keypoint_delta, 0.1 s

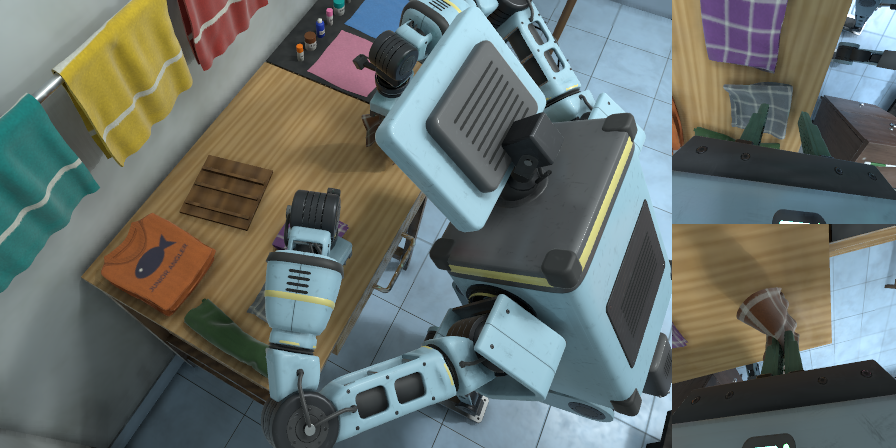R 108 881 745, 6 99 10, 48 -11 87, 4. L -44 890 391, 0 100 0, 86 1 -52, 42. Base. Camera 1811, -1 88 48, 100 2 0

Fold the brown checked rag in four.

R490513483504500507508496514 L493498489501500500501500500
